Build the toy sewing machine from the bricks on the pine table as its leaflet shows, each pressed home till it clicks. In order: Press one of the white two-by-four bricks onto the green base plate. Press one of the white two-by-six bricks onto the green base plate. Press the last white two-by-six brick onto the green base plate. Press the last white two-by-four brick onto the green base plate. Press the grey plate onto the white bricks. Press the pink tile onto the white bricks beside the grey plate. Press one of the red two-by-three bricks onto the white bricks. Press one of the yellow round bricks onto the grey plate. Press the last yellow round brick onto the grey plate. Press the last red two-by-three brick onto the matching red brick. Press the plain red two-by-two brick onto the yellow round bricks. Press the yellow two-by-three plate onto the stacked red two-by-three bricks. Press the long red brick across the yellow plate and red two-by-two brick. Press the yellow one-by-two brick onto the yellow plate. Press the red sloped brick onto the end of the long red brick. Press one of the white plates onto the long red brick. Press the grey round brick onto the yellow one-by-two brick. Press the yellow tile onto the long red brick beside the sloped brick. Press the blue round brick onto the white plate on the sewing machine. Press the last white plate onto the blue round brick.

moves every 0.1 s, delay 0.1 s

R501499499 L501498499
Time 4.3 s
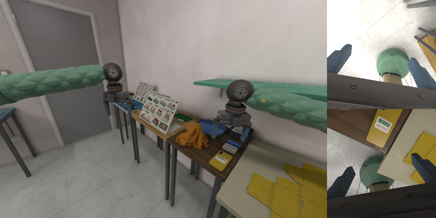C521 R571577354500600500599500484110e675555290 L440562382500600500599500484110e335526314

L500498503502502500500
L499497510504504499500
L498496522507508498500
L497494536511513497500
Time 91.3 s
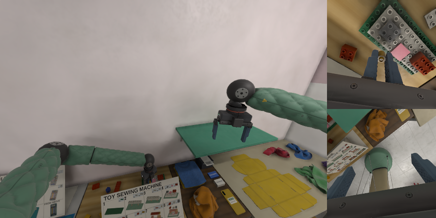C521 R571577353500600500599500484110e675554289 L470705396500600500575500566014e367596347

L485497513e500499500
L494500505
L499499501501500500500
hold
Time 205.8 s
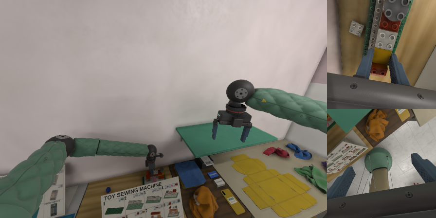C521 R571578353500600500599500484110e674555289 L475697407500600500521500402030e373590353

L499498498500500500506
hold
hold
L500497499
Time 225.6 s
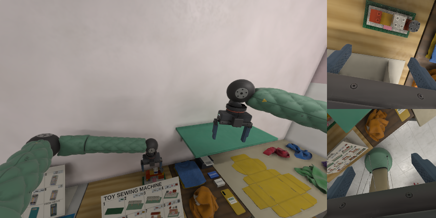C521 R571577353500600500599500484110e675554289 L478668391498600509598500521109e362584347

done
